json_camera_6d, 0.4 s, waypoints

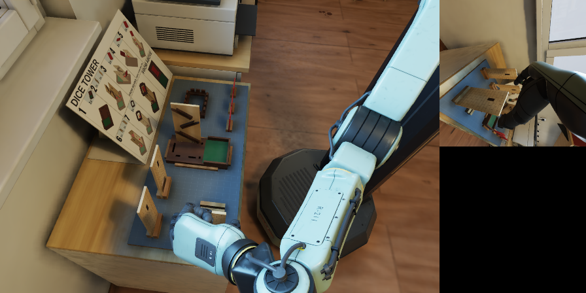R -29 152 579, 6 -16 99, -99 -11 4, 67, tips 20 -3 149, 19 115 150, 8 53 89, -13 48 80. Base. Camera 1527, 3 -55 -83
{"arm": {"position": [-0.029, 0.152, 0.579], "rotation": [-0.101, 0.981, 0.165, -0.993, -0.109, 0.042], "gripper": 0.067, "thumb": [0.020, -0.003, 0.149], "index": [0.019, 0.115, 0.150], "middle": [0.008, 0.053, 0.089], "ring": [-0.013, 0.048, 0.080]}, "base": [0.000, 0.000, 0.000]}

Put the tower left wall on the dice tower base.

{"arm": {"position": [-0.030, 0.170, 0.606], "rotation": [-0.101, 0.981, 0.165, -0.993, -0.110, 0.043], "gripper": 0.067, "thumb": [0.020, -0.003, 0.149], "index": [0.019, 0.115, 0.150], "middle": [0.008, 0.053, 0.089], "ring": [-0.013, 0.048, 0.079]}, "base": [0.000, 0.000, 0.000]}
